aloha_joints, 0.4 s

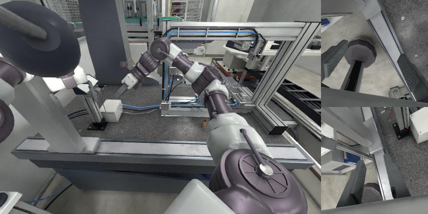R joints 88 54 -59 86 -75 16 92, 622 -244 329, 40 62 -68, 63 -72 -29, 36. L joints 104 -23 21 1 -47 -111 72, 613 -88 361, 0 0 -100, 0 -100 0, 104. Torso joints 688. Camera 120 -62 651, 57 -53 -62, -68 -73 0
[1.818, -0.406, 0.366, 0.025, -0.814, -1.932, 1.259, 1.00, 1.531, 0.951, -1.034, 1.495, -1.307, 0.280, 1.613, 0.34, 0.688]

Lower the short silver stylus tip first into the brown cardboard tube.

[1.820, -0.408, 0.370, 0.029, -0.803, -1.938, 1.251, 1.00, 1.783, 0.651, -1.414, 1.023, -1.253, 0.356, 1.359, 0.34, 0.685]
